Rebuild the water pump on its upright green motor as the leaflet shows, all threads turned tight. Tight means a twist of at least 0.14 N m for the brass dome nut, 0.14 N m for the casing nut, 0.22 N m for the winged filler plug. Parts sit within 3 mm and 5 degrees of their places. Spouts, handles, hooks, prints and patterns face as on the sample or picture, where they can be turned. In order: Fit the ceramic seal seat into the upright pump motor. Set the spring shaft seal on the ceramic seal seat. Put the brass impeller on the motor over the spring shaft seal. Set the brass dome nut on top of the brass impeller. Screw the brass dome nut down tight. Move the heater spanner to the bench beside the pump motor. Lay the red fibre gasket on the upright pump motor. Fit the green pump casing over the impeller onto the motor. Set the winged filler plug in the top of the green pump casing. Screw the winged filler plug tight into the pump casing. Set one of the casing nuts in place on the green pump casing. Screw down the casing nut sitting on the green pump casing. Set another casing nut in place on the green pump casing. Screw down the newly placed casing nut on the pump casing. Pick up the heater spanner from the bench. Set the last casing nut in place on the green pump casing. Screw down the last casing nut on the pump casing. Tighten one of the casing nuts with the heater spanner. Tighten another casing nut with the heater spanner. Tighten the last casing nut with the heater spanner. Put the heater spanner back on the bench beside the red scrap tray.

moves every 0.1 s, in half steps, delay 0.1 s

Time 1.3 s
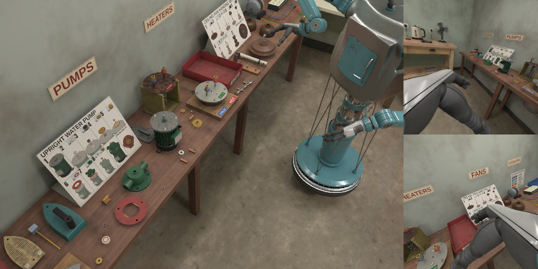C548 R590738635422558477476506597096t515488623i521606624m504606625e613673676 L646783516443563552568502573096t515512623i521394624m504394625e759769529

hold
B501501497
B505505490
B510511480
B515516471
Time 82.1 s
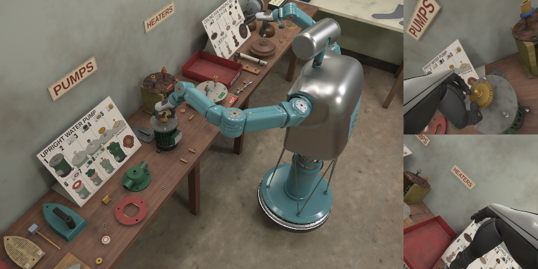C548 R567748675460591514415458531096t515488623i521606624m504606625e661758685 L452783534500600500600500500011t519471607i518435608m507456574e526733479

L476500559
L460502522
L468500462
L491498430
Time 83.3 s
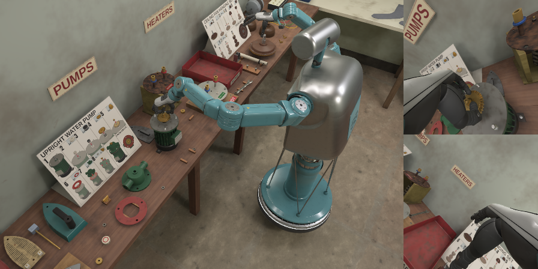C548 R567749675460591514415458531096t515488623i521606624m504606625e661759685 L449783541500600500600500500011t517471606i518435608m507456574e524731486

L502500488500484500500
L500498498500472500500
L500498502500480502500
hold
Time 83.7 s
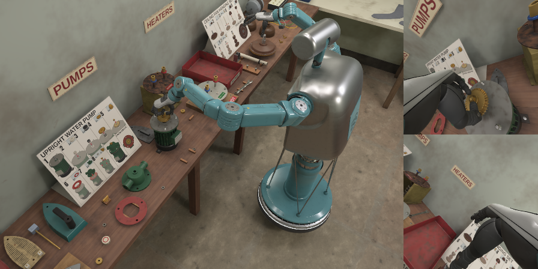C548 R567749675460591514415458531096t515488623i521606624m504606625e661759685 L450782539500600500599500513011t517471606i518435608m507456574e523731486

L500500498500498500500
Lt500497500i500503500
Lt500495500i500505500
Li500505500
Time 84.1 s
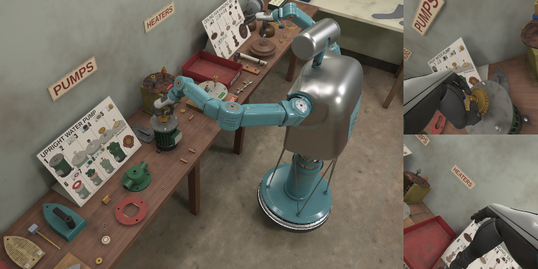C548 R567749675460591514415458531096t515488623i521606624m504606625e661759685 L450782538500600500599500514009t517470606i518436608m507456574e523731487

Li501505500
Li501505500
Lt500498500i500505500
Lt500503500i500505500
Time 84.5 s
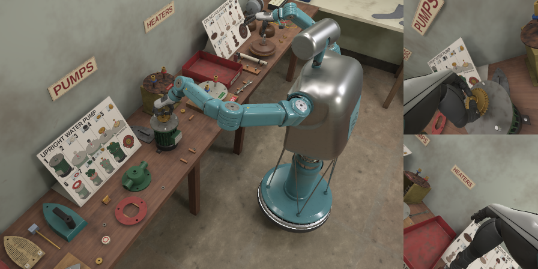C548 R567749675460591514415458531096t515488623i521606624m504606625e661759685 L450782538499600500599501514002t517466607i518442609m507456574e523731487

Lt501494496i501508495m500500499
L502502500t502486491i503514489m500500497
Lt503479487i505520484
L502502500500502500500t503480488m500500497
L502502502500512500500t502479487i504522484m500500497
L500502502500524500500m500500497
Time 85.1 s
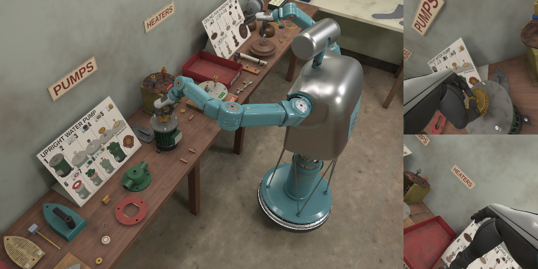C548 R567749675460591514415458531096t515488623i521606624m504606625e661759685 L449782538499600500599501514002t518466606i519442609m507456571e523731486

L500502500500530500500m500500497
L500502500500530500500m500500497
L500502502500530500500
L500502502500530500500m500500497
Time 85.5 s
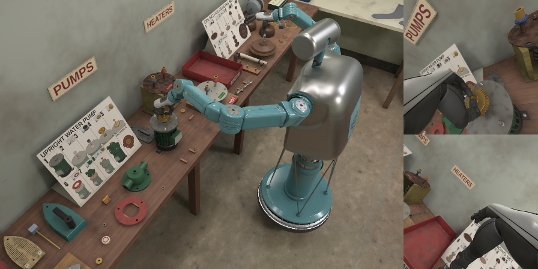C548 R567749675460591514415458531096t515488623i521606624m504606625e661759685 L449782538499600500600501495001t519466606i519443609m507456567e524733483

L500502502500530500500e504502488
L500502502500530500500
L500502502500530500500m500499498
L500502502500528500500
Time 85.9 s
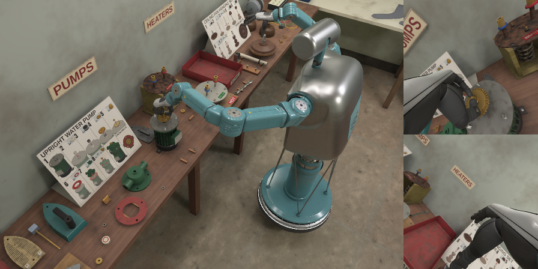C548 R567749675460591514415458531096t515488623i521606624m504606625e661758685 L449782538499600500596501474001t520466606i518443609m507456564e525733480

L500502502500518500500
hold
hold
hold
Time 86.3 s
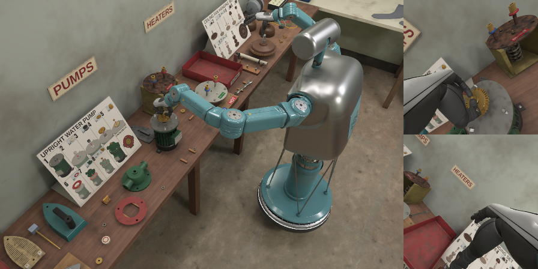C548 R567749675460591514415458531096t515488623i521606624m504606625e661758685 L449782538499600500592501461002t520466606i518443609m507455563e525735479

hold
L500502500500508500500t500489494i503512493
L500502500500514500500t501500500i500501500
L500502502500506500500t499501500i498499500
L500502500498492500500t500502500i495498500
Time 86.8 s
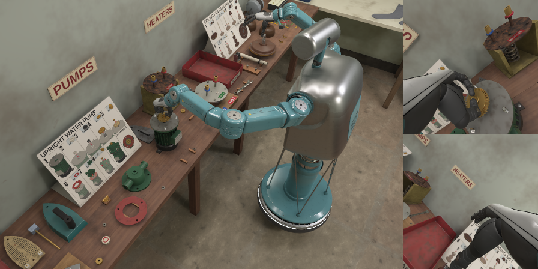C548 R567749675460591514415458531096t515488623i521606624m504606625e661758685 L449782538499600501590501457002t520466607i522443609m507455563e525735479

L500502498498486500500t500503500i498497500
L500498500500488500500t500503500i499497500
L500490500500490500500t499505500i498493499m500501504
L498484498500490500500t499502500i499494499m500501506
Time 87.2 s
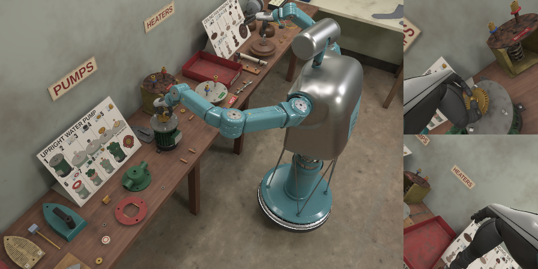C548 R567749675460591514415458531096t515488623i521606624m504606625e661758685 L449782538500600500593500464007t520469607i518439609m507455563e525734480

L491484490500490500500t498501500i499496499
L483486483500492500500i500499499m499500506
Lm499500506
L495498495500498500500
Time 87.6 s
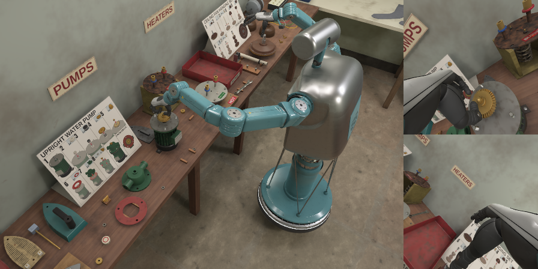C548 R567749675460591514415458531096t515488623i521606624m504606625e661758685 L447779536500600500596500470011t518471607i517435608m506456570e525733480

hold
L500500500
Lm500500501
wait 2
L507506507500492500500t499505500i499496500e502492500
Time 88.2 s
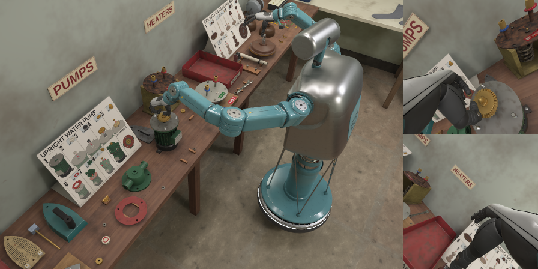C548 R567749675460591514415458531096t515488623i521606624m504606625e661758685 L447779536500600500596500471011t518471606i517434608m506457574e525733481

L514514512500484500500
L514518514500484500500
L509522510500488500500
L506524503i500499500
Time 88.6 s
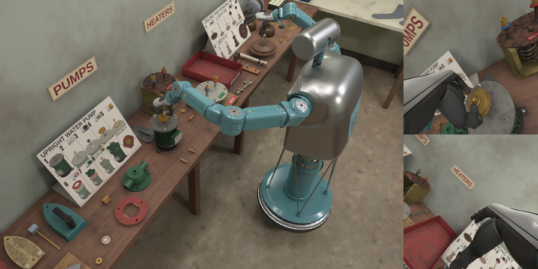C548 R567749675460591514415458531096t515488623i521606624m504606625e661758685 L449782538500600500598500480017t517476606i517430608m506457574e525732481

L502520500500498500500
hold
L500502500
Lt500497500i500503500
Lt501495500i501505500
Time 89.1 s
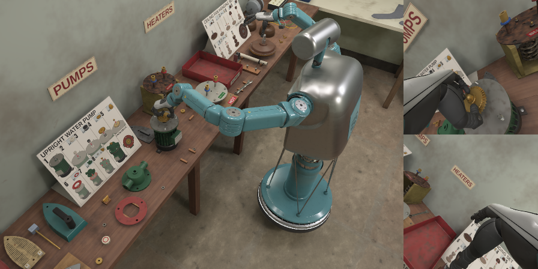C548 R567749675460591514415458531096t515488623i521606624m504606625e661758685 L450785538499600500598501482018t517476606i517430607m506457574e525734481

hold
Li501505501
Li500504501
Lt500499500i499500500
Lt500502500i500501500
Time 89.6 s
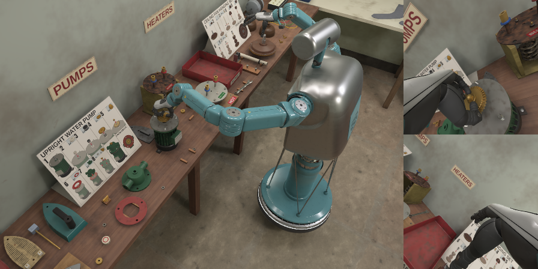C548 R567749675460591514415458531096t515488623i521606624m504606625e661758685 L450785538499600500598501482010t518471607i518436608m506457574e525734481

Lt500499499i501503499m500500499
Lt500496498i501507498m500500497
Lt500494497i501508496
Li501507497m500500497
Lt501493498i502509497m500500497
Lm500500497
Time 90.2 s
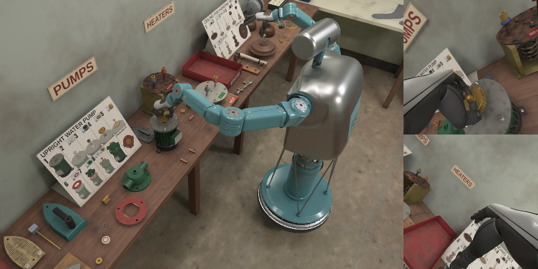C548 R567749675460591514415458531096t515488623i521606624m504606625e661758685 L449785538500600500598500482009t517470606i518437607m506456571e525734481

Lm500500497
Li501509496m500500497
Lm500500497
L502502500500506500500
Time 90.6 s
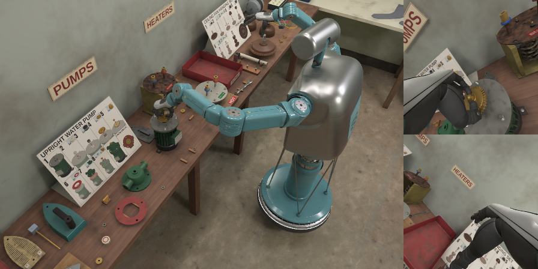C548 R567749675460591514415458531096t515488623i521606624m504606625e661758685 L449785538500600500598500482008t518470606i519437608m506456567e525734481

L500502500500512500500m500500497
L500502500500516500500
L500502500500516500500
L500502502500510500500m500499499
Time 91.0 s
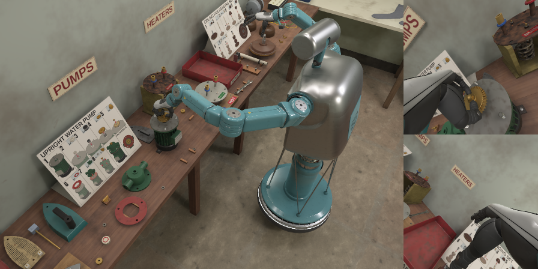C548 R567749675460591514415458531096t515488623i521606624m504606625e661758685 L449785538500600500597500475008t518470606i518437608m506456564e525734480

hold
L502502502500502500500
hold
hold
L500502502500510500500t499490496i502512494
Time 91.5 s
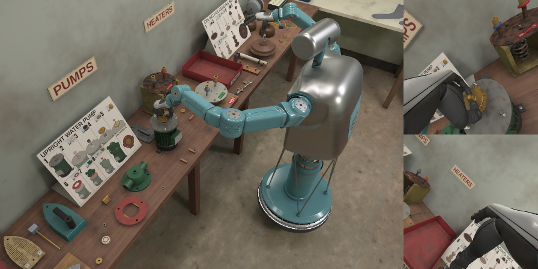C548 R567749675460591514415458531096t515488623i521606624m504606625e661758685 L449785538500600500596500470009t519470606i518437608m506455563e525735480

L500502502500520500500t499489495i502513493
L500504500500524500500t500487494i503515492
L500504500500524500500t499487494i503515493
L500504502500522500500
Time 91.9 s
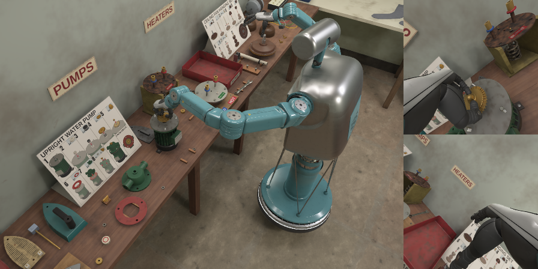C548 R567749675460591514415458531096t515488623i521606624m504606625e661758685 L449785538500600500591500458009t519470606i518437608m506455563e525735479

L502502502500520500500
hold
L502504502500506500500
hold
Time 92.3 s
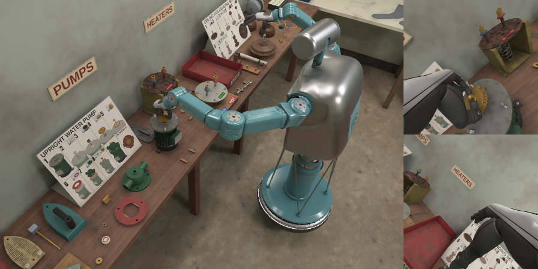C548 R567749675460591514415458531096t515488623i521606624m504606625e661758685 L449785538500600500586501449009t519470607i518437608m506455563e525737479

hold
L501506504498510500500t499485493i503516491
L501508504498520500500t499484492i503518489
L502508502500526500500
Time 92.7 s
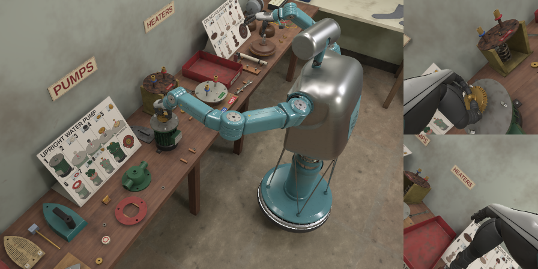C548 R567749675460591514415458531096t515488623i521606624m504606625e661758685 L449785538499600500583501445009t519470607i520437609m506455563e525737479

L502510502500526498500
L500510502498524498500e499504508
L502510502498524500500e497504508
L500510500500516500500e497504504
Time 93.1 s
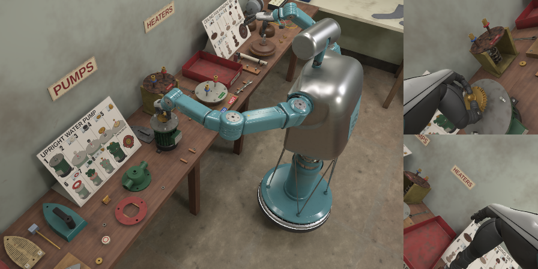C548 R567748675460591514415458531096t515488623i521606624m504606625e661758685 L449785539500600500573500431009t519470607i521437609m506455563e525738480

L500510500
hold
L500508500498502500500
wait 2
L500506500500492500500t499491496i500510495
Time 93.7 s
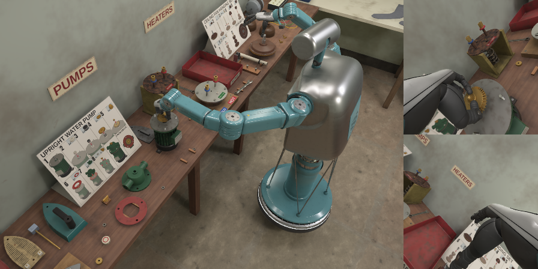C548 R567749675460591514415458531096t515488623i521606624m504606625e661759685 L449785539500600500570500428009t520470607i521437609m506455563e524738481

L500504500500482500500t500500499i500501500
L500500500500474500500t500501500i500499500
L500498498498468500500t501502500i500498500
L500494498500464500500t500503500i500497500
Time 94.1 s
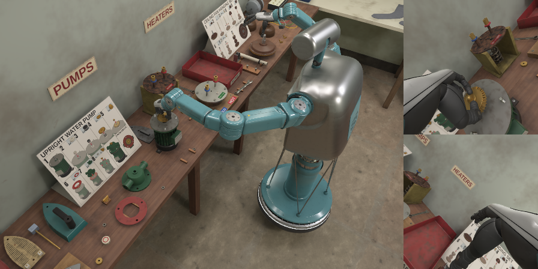C548 R567749675460591514415458531096t515488623i521606624m504606625e661759685 L449785539500600500577500437009t519471606i521437609m506455563e525737479

L500492500500464500500t500504501i500497500
L500492500500464500500t499503500i498495500m500501504
L500494500500468500500t498496500i497504499m500501511
L500496500500476500500t498494499i497506499
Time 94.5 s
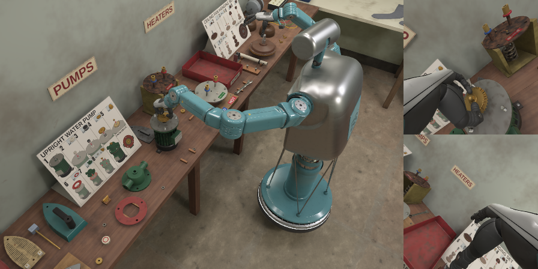C548 R567749675460591514415458531096t515488623i521606624m504606625e661759685 L449783538500600500591500459015t519474607i521433609m506456564e525735479

L500498500500482500500e501488504
Lt500497500i500505500
Li501505500
L500502500500498500500i501505500
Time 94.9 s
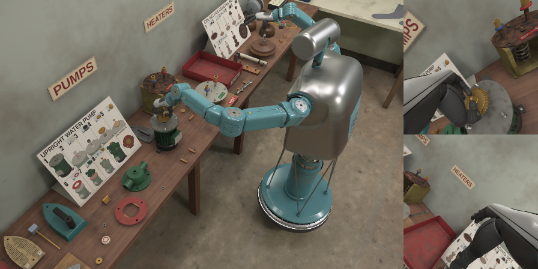C548 R567749675460591514415458531096t515488623i521606624m504606625e661758685 L449783538500600500596500472006t517469606i518439608m506457574e525733480

L500502500500494500500t500498500i500505500
L502502500500488500500t500496500i500500499
L502500500498480500500i500500499
L502502500498470500500t500500499i500502499
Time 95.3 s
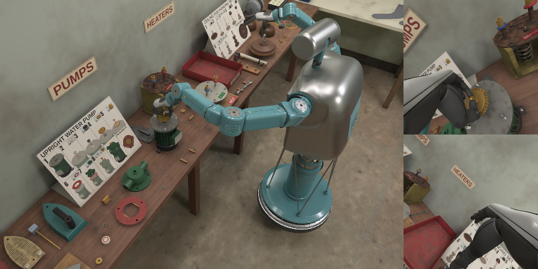C548 R567749675460591514415458531096t515488623i521606624m504606625e661759685 L449783538500600500597500477003t517467607i518442609m506457574e525733481

L500500500500464500500t501493495i502511495m500500499
L500502500500460500500t502485491i503518490m500500497
L502502498500460500500t503479487i505522484
L502502500500460500500m500500497
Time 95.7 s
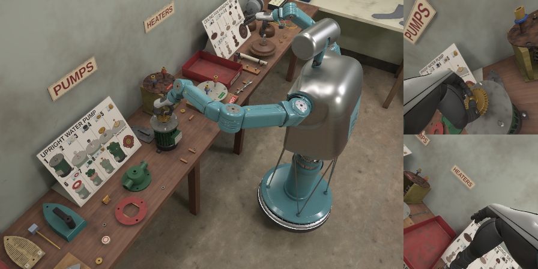C548 R567749675460591514415458531096t515488623i521606624m504606625e661759685 L449783538500600500600500502002t517466606i519442609m506456573e524731484

L502502500500460500500i504523483m500500497e493486533
L502502498500460500500t506478486m500500497
L504502499500458500500m500500497
L504504501500458500500
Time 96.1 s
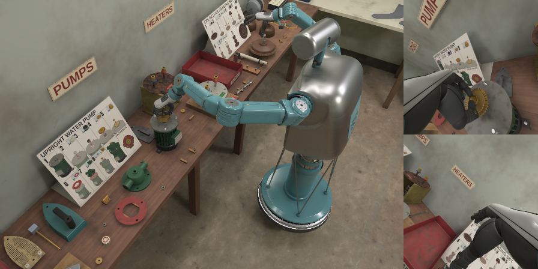C548 R567749675460591514415458531096t515488623i521606624m504606625e661758685 L450783538500600500595500530002t514466607i519442609m506456569e523729491

L502504502498460498500m500500497
L504504503498460498500
L504504503500460500500i505522484m500500497
L501504504500460500500
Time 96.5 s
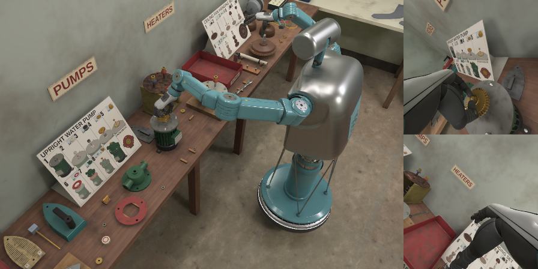C548 R567749675460591514415458531096t515488623i521606624m504606625e661758685 L450782538500600500582500558001t515466607i519443609m506456566e521729499

L501504506500462498500
L501504506500476498500m500499498
hold
L501504506500500500500
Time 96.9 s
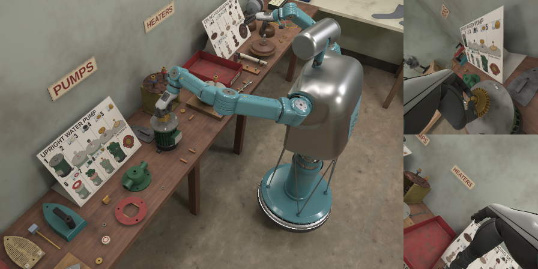C548 R567749675460591514415458531096t515488623i521606624m504606625e661758685 L450782538500600500565500576001t514466607i518443608m506456564e520730507

hold
hold
L500500502500500500500
Lt509478485i505521485
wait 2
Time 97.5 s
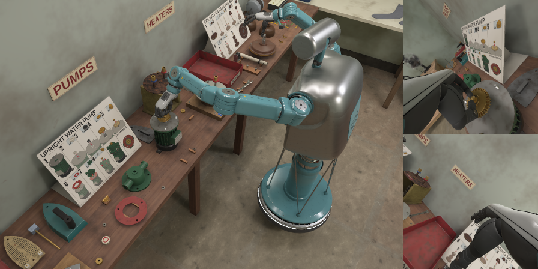C548 R567749675460591514415458531096t515488623i521606624m504606625e661758685 L450782538499600499564501577001t514466607i518444609m506455562e520730507

hold
Lt508478485i505519486
Lt504489494i502510494
Lt500501500i500501500
Li500499500
Lt500502500i500498500
Lt500503500i500497500
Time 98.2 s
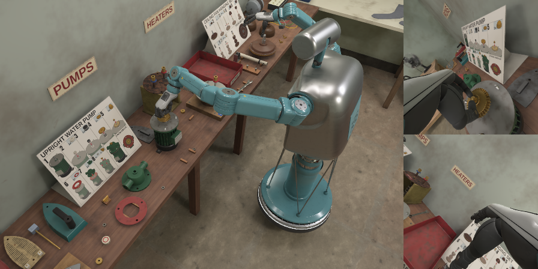C548 R567749675460591514415458531096t515488623i521606624m504606625e661758685 L450782538499600500564501577002t515467607i518443609m506455562e520730507

L500502500t500504500i500496500
Lt501507500i499491499m500501505
Lt502504499i499493499m500502507
Lt502502499m500502508
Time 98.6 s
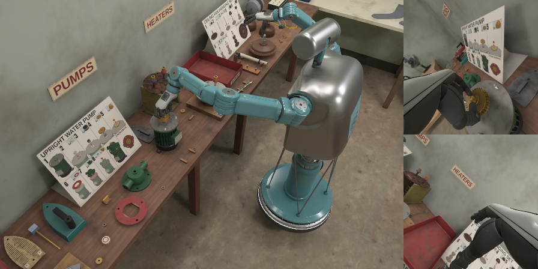C548 R567749675460591514415458531096t515488623i521606624m504606625e661758685 L450782538499600500564501577011t515472607i518436608m506456565e520730507

Lm500500506
Lt501499500m500499505
hold
hold
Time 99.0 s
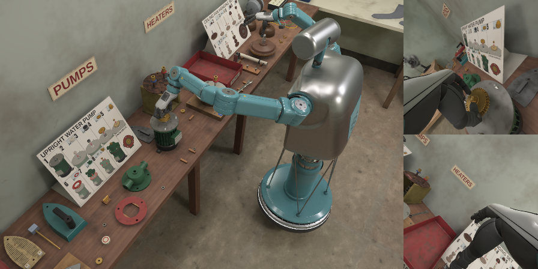C548 R567749675460591514415458531096t515488623i521606624m504606625e661758685 L450782538499600500564501577013t517473606i517434608m506457573e520730507

L500502500500528498500i500501500m500500501
L500504500500556498500t500497499i500503499m500500499
L500502500500574500500t500499500i500501500m500500501
L498500500502580500500t500498499i500502499m500499500
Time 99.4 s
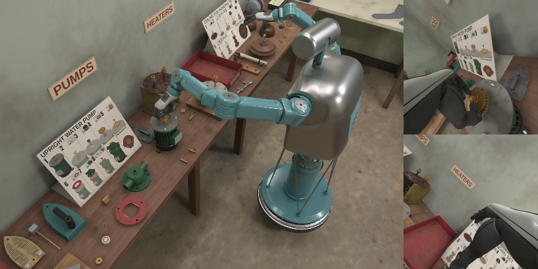C548 R567749675460591514415458531096t515488623i521606624m504606625e661758685 L450783538500600500582500557010t517471606i518435607m506457573e521730501

L498500502502582500500t500500501i500500501m500500501e516502428
L498500502500578500500
L498500500500566500500t500501500
L498500500500550500500t500498500i500503500
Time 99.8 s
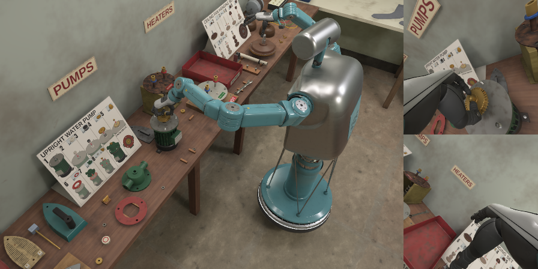C548 R567749675460591514415458531096t515488623i521606624m504606625e661758685 L450783538500600500600500502010t517471607i518435608m506457574e524731486

L498500500502528500500t501495500i501506500
L500500500502510500500
L500500500500502500500t500497500i501506500
Lt500498500i501506500
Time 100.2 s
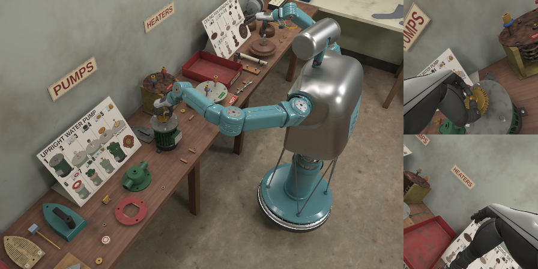C548 R567749675460591514415458531096t515488623i521606624m504606625e661758685 L450783538500600500599500484003t518467607i518440608m506457574e525733481

Lt500502499i500501499
Lt501495496i501508495m500500499
Lt502486491i503515489m500500497
Lt502480488i504520485
Lt502481489m500500497
Lt502480488i505522485m500500497
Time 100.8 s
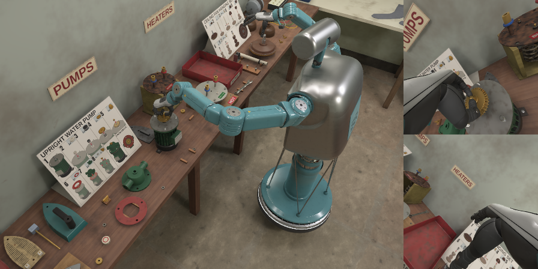C548 R567749675460591514415458531096t515488623i521606624m504606625e661758685 L449783538500600500599500484002t518466605i518442608m506456572e525733481

Lm500500497
Lt502480488m500500497
L502502500500498500500m500500497
L502502500500488500500
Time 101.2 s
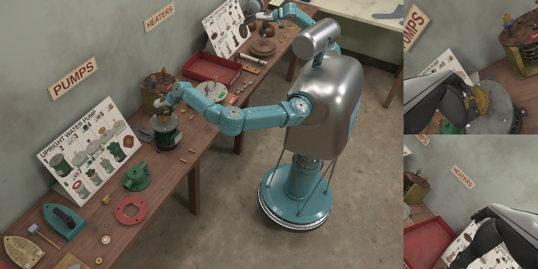C548 R567749675460591514415458531096t515488623i521606624m504606625e661758685 L449783538500600500599500484001t518466606i518442609m506456568e525733481

L502502498500476500500i505522483m500500497
L502502498500468500500
L502502498500464500500
L502502498500462500500m500499498
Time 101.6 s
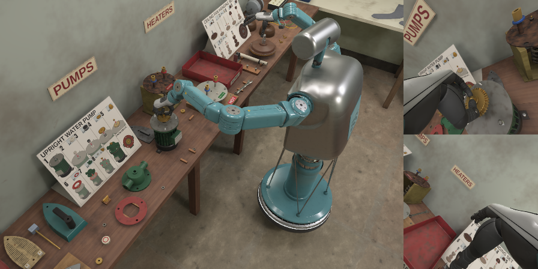C548 R567749675460591514415458531096t515488623i521606624m504606625e661758685 L449783538499600500600501498002t517466606i519442609m506456565e524732483

L502504498498460498500e495486530
L503504496498462498500
L503504496498466500500
L502504498500478500500
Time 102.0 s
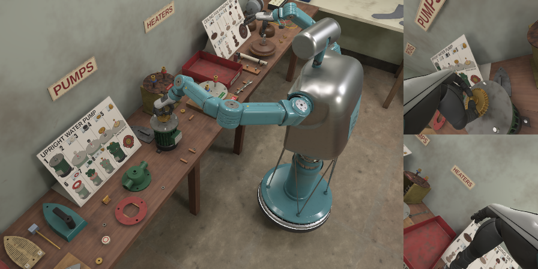C548 R567749675460591514415458531096t515488623i521606624m504606625e661758685 L450783538500600500597500525002t515466607i519442609m506455563e523730489

L502504498
hold
hold
L502504498498484500500
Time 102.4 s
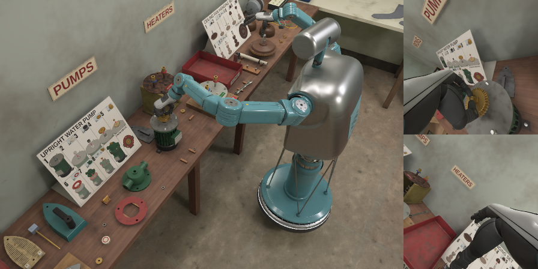C548 R567749675460591514415458531096t515488623i521606624m504606625e661758685 L450783538500600501594500533002t515466607i519442609m506455563e522730491

L502504498498468500500t506479486
L504504501500462500500
L502504500500462500500
L502504500500462500500
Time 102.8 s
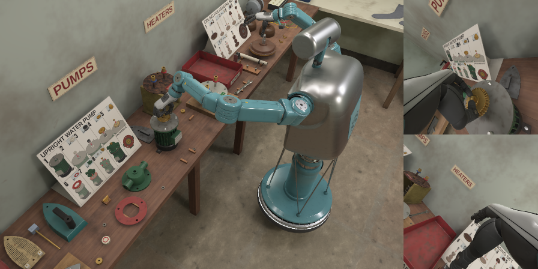C548 R567749675460591514415458531096t515488623i521606624m504606625e661758685 L450783538500600500587500550002t515466607i519442609m506455563e522730496

L502504502500462500500
L502504502500464500500
L502504502498466500500
L499504504498472498500
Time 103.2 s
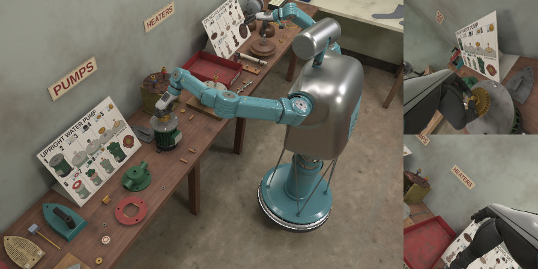C548 R567749675460591514415458531096t515488623i521606624m504606625e661758685 L450783537499600501570500571001t515466607i519443608m506455563e520731503

L499504504500478498500
L499504504500488500500
Lt508479486i504520485
hold
